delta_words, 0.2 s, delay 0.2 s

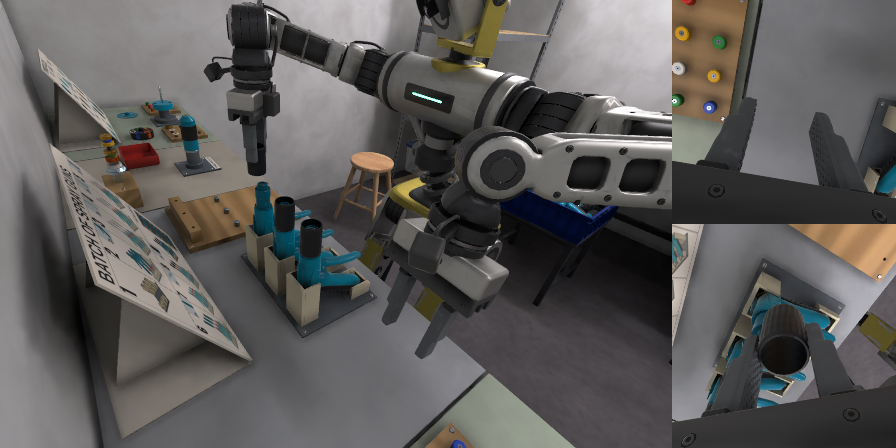R -135 257 619, 0 100 1, 19 -1 98, 35. L 111 313 256, -21 97 -15, -60 -1 80, 44. Base. Camera 497, 5 56 83, 100 -8 0

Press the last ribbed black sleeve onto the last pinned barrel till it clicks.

R right 4 up 1 near 7 tipaway 0 close 11 L away 1 B500500500
